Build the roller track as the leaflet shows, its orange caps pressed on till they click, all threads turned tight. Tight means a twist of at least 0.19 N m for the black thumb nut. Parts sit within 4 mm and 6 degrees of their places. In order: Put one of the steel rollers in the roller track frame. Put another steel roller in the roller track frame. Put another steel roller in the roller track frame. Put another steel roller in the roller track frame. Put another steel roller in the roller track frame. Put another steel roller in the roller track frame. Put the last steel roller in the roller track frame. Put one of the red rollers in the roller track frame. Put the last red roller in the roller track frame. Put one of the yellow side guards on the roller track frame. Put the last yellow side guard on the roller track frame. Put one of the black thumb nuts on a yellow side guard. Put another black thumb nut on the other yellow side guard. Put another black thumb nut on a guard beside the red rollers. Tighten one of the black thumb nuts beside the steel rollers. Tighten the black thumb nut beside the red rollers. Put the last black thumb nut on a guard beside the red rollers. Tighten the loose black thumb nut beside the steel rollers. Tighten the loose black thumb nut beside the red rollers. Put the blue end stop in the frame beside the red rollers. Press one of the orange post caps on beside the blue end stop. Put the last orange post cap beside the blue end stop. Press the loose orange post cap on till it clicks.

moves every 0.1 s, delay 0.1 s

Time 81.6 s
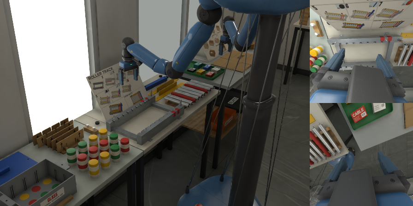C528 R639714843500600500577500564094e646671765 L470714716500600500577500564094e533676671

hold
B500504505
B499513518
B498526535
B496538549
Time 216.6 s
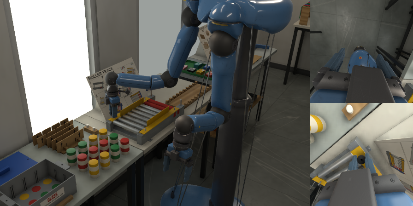C528 R450753683501600499454501589023e528699693 L527738534489599487424500565094e583702601

R501503506
hold
R502503504
R502504503
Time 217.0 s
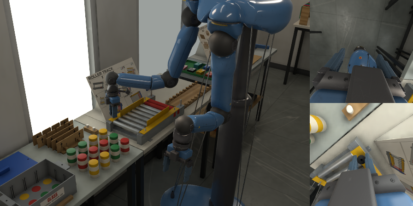C528 R450753683500600499454501589023e529699693 L526738534489599487424500565094e582702601

R502504501
R502504500501501499500
R502504499501501499500
hold
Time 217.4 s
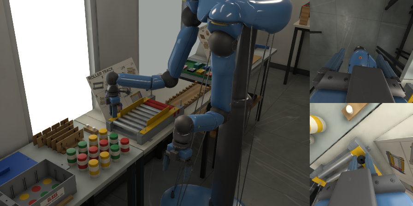C528 R450753683499600500455500589023e529699693 L526738534489599487424500565094e582702601

R501504499
hold
hold
R502503498
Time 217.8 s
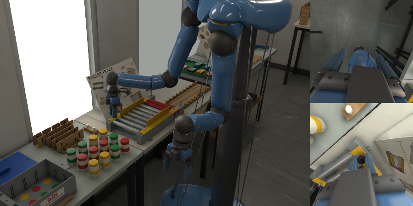C528 R450753683500600500455499589023e529699693 L526738534489599487424500565094e583702601

hold
R503504497
R503504495
R503503495
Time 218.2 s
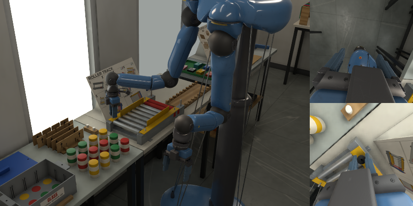C528 R450753683499600501455499589023e529699693 L526738535489599487424500565094e582702601

R503503494
R502504495
R500500499500500500500
hold
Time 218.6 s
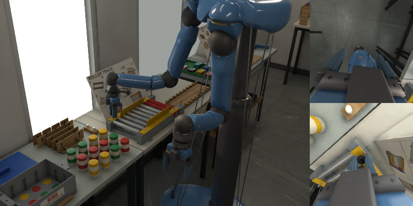C528 R450753683499600501455498589023e529699693 L526738535489599487424500565094e583702601

hold
hold
hold
R500491498
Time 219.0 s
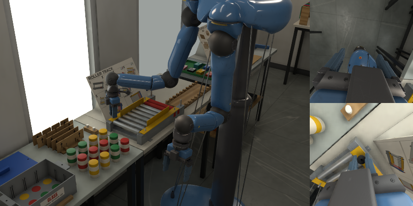C528 R450753683499600502455498589023e529699693 L526738534489599487424500565094e583702601

R500483498499499500500
R500480499499499499500
R501482501499499499500
R501489501
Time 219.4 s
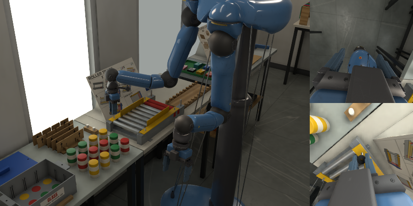C528 R450745683500600500454500589023e528699693 L526738534489599487424500565094e583702601

hold
hold
hold
R490505501500494500500
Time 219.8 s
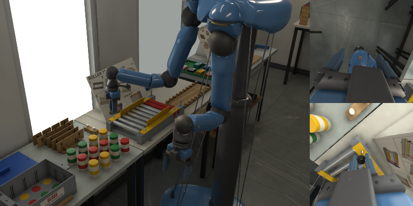C528 R450744683500600500454500589023e528699693 L526738534489599487424500565094e582702601

R479510502500486500500
R469516503500479500500
R462521504500475500500
R462530505499475501500
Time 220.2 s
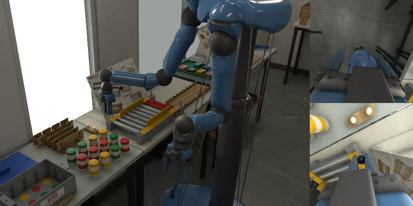C528 R437751685501600500430501572023e516694693 L526738534489599487424500565094e583702601

R467537504499478501500
R480535502500486501500
R492527501501494501500
R498515500500498501500
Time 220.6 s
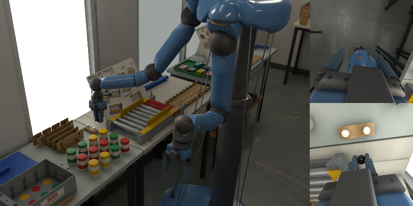C528 R428766686501600500416501554023e504687692 L526738534489599487424500565094e582702601

hold
R501500500
hold
hold
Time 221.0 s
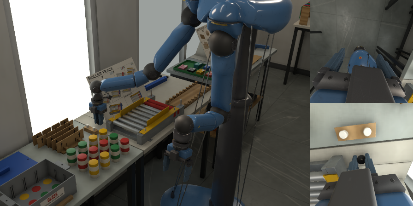C528 R428767686500600499416501554023e504687693 L526738534489599487424500565094e583702601

hold
R500500500
R500501500
R500502500
R500503500
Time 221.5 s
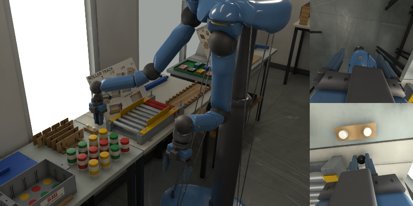C528 R428768686500600499416501554023e504687693 L526738534489599487424500565094e582702601

R500504500
R500505500
R500505500
R500504500
